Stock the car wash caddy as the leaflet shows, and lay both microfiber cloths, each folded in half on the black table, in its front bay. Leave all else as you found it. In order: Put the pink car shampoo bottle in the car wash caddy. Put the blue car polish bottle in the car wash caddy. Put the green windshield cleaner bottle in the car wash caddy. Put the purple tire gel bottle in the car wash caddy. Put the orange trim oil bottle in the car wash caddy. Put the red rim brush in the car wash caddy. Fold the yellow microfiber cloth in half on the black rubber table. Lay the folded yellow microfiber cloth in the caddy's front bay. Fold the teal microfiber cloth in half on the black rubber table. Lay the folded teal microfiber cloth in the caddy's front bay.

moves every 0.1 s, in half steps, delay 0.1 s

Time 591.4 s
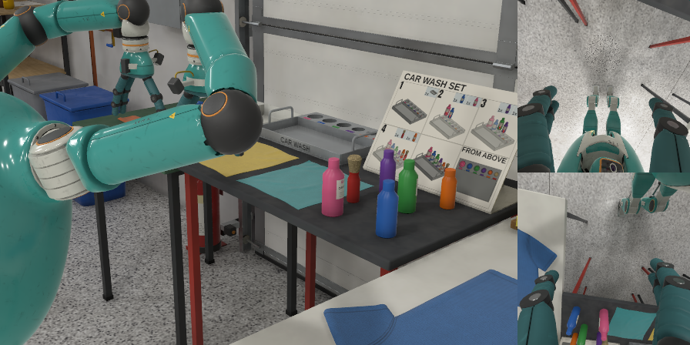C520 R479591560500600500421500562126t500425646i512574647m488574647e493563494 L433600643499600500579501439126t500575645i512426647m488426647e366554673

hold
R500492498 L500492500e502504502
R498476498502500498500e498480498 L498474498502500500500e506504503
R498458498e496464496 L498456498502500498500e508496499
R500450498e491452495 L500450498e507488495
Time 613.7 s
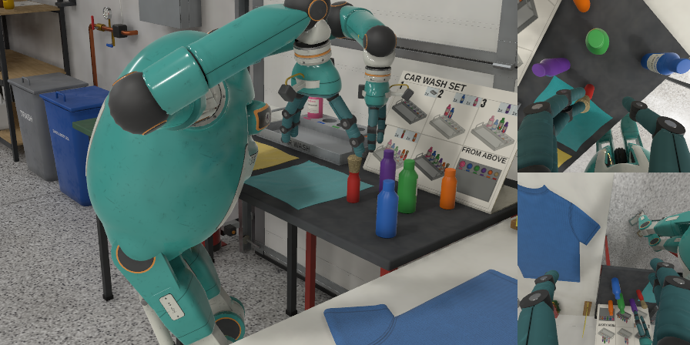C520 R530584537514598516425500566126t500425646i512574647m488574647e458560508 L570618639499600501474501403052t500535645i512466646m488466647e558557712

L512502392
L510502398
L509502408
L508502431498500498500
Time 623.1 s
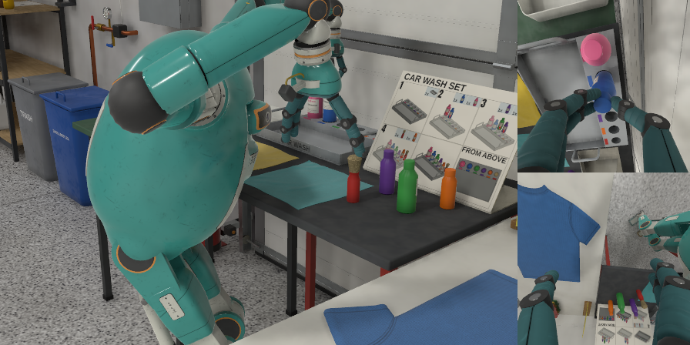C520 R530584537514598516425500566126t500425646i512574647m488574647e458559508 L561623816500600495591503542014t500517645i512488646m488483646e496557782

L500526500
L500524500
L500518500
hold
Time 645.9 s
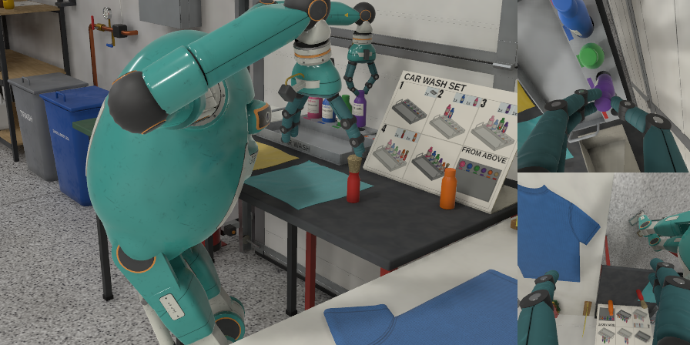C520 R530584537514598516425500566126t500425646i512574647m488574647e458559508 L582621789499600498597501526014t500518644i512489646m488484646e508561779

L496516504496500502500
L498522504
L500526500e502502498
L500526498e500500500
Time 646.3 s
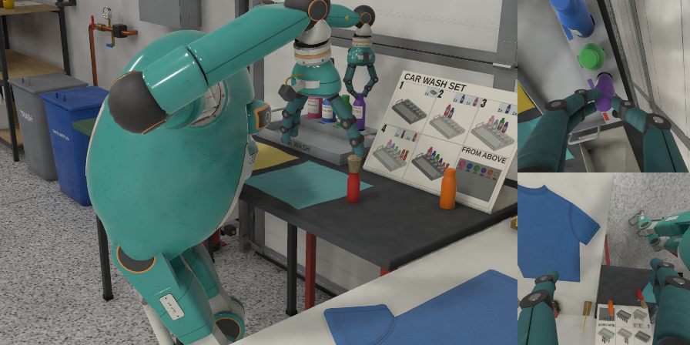C520 R530584537514598516425500566126t500425646i512574647m488574647e458560508 L581625789498600497596503526014t500518644i512489646m488484646e509562779

L500524500e498504500
L500522500e502504500
L500522500
L500510500
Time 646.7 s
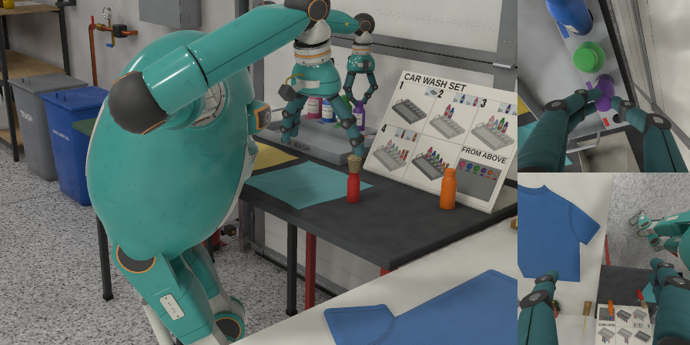C520 R530584537514598516425500566126t500425646i512574647m488574647e458560508 L581631789498600497596503526014t500518644i512489646m488484646e509563779

hold
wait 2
Lt500488495i500508497m500512495
L500498500t500501500i500501500m500501500
L500496500t500501500i500499500m500499500
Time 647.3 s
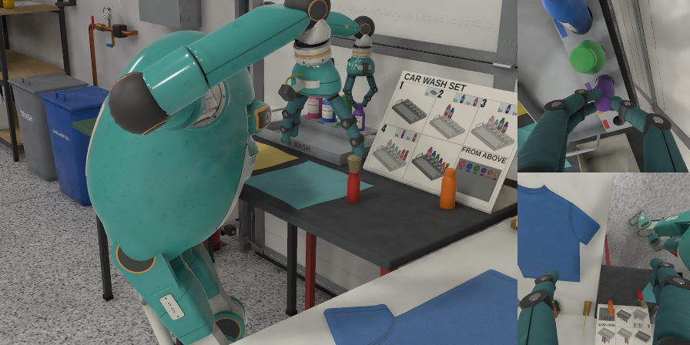C520 R530584537514598516425500566126t500425646i512574647m488574647e458560508 L581632789498600497596503526015t500518644i512489646m488484647e509563779

L500492500t500502500i500497500m500497500
L500474500t500502500i500496500m500496500
L497456494t500508500i500488500m500491500
L492454465500498500500t500516501i500480501m500484500
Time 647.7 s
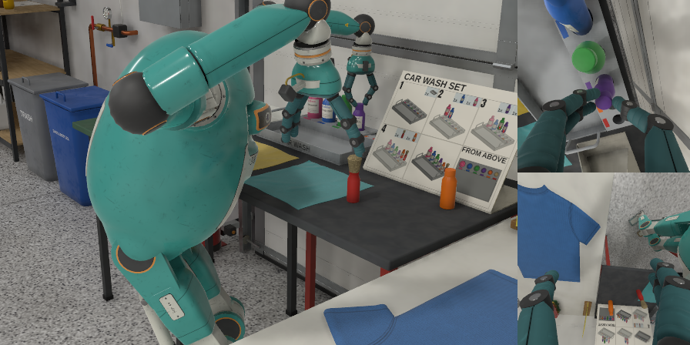C520 R530584537514598516425500566126t500425646i512574647m488574647e458560508 L581628789498600497596503526021t500522645i512486646m488480647e508562779

L484462433500496500500t500512501m500487500
L478478412500494500500t500507500
L474494398500494500500t500502500i500495500
L474502394500494500500
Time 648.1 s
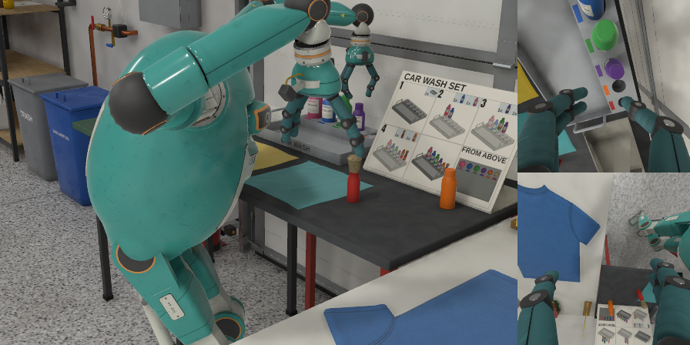C520 R530584537514598516425500566126t500425646i512574647m488574647e458560508 L577621774499600497596502529050t500534646i512468647m488467647e503558780

L474504394498492500500
L476504394498492500500
L478504394498494500500
L485504391498494500500e529500491
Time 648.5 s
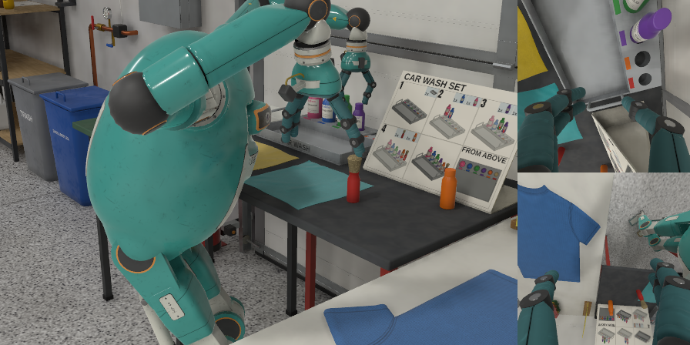C520 R530584537514598516425500566126t500425646i512574647m488574647e458560508 L571622751499600498594501534051t500535646i512466647m488466647e503558780

L493502390500494500500
L505502391500494500500
L514506394498494502500
L524504395498492500500
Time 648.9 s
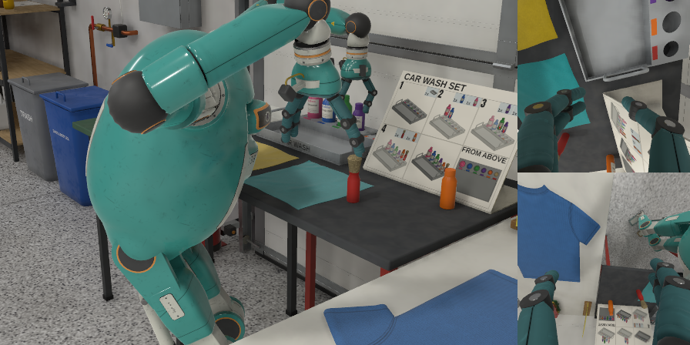C520 R530584537514598516425500566126t500425646i512574647m488574647e458559508 L571622727500600498592501539051t500535646i512466647m488466647e516561775

L534504397500490500500
L543504402500492500500
L551502405500492500500e583512432
L556502409500492500500
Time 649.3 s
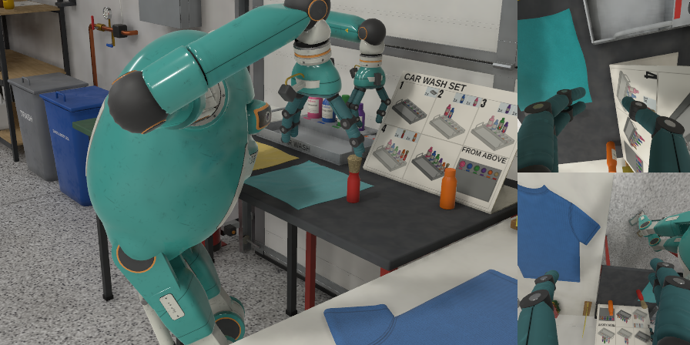C520 R530584537514598516425500566126t500425646i512574647m488574647e458559508 L579623705499600498590501544051t500535646i512466647m488466647e535565762

L560502410500492498500
L562504410500494498500
L562504410500494500500
L562504410500494500500
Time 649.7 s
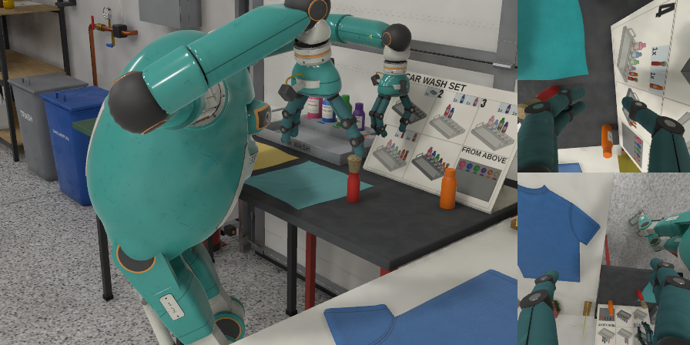C520 R530584537514598516425500566126t500425646i512574647m488574647e458559508 L592624685499600499587501549052t500535646i512466647m488466647e550568743

L562502410502492498500
L562502412502492498500
L562504412500494498500
L559504417500494498500
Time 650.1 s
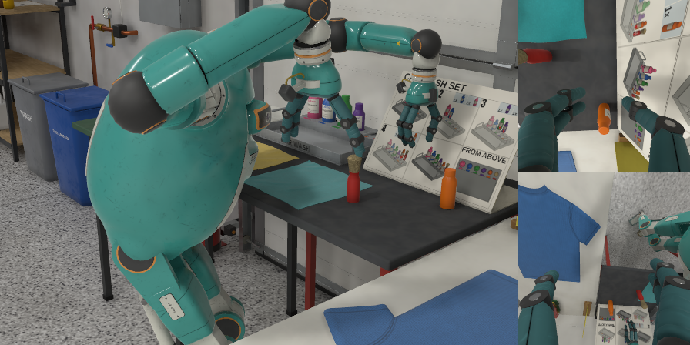C520 R530584537514598516425500566126t500425646i512574647m488574647e458559508 L606625665499600500584501554052t500535646i512466647m488466647e559569719

L552502427500494498500
L540502445
L526504465500498496500
L514502484
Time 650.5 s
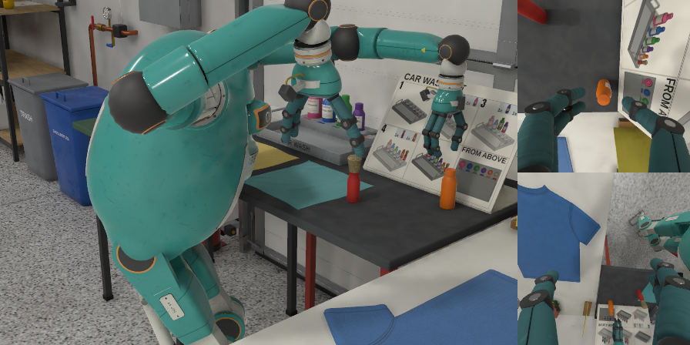C520 R530584537514598516425500566126t500425646i512574647m488574647e458559508 L615625650499600500582501557052t500535646i512466647m488466647e560570699

hold
hold
hold
L502516500t500495500i500505500m500506500
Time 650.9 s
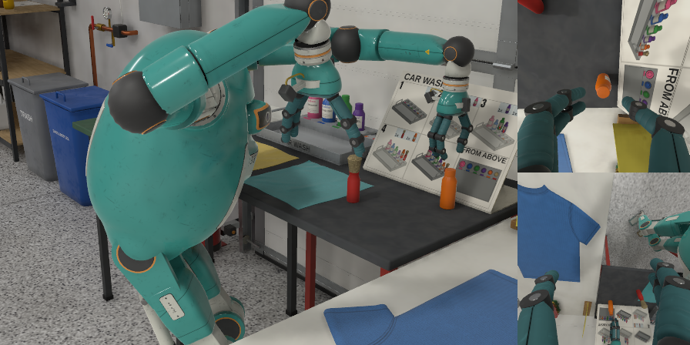C520 R530584537514598516425500566126t500425646i512574647m488574647e458559508 L617625649500600500582500557052t500535646i512466647m488466647e560570698

L506532499
L504540498t500495500i500505500
L502538498t500495500i500506500m500506500
L500534500t500495500i500506500m500506500
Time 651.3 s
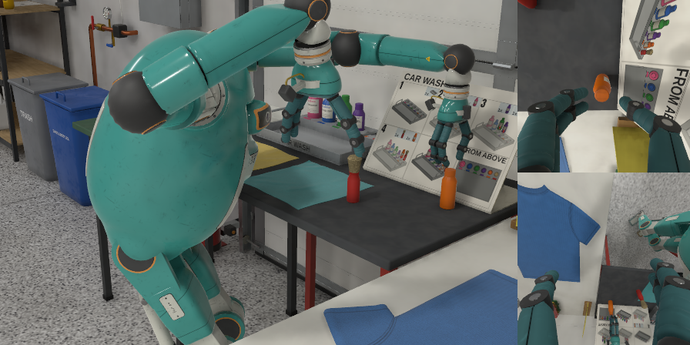C520 R530584537514598516425500566126t500425646i512574647m488574647e458559508 L617632649500600500582500557042t500530646i512471647m488471647e560574697

L500526500t500495500i500506500m500506500
L500514500t500495500i500506500m500506500
L500504500t500495500i500506500m500506500
Lt500495500i500506500m500506500
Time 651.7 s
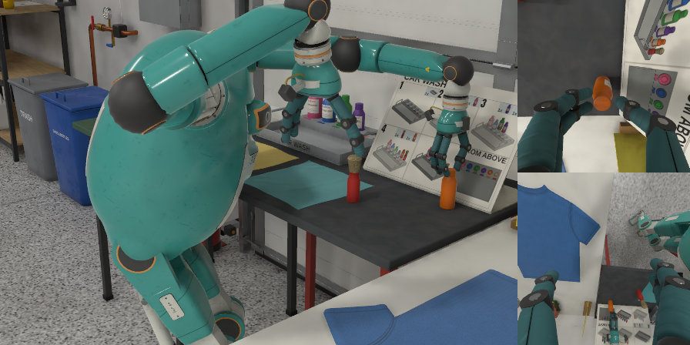C520 R530584537514598516425500566126t500425646i512574647m488574647e458559508 L617637649500600499582500557028t500524646i512478647m488478647e560576697

Lt500495500i500506500m500506500
Lt500495500i500506500m500506500
Lt500499500i500506500m500501500
Li500506500m500501499
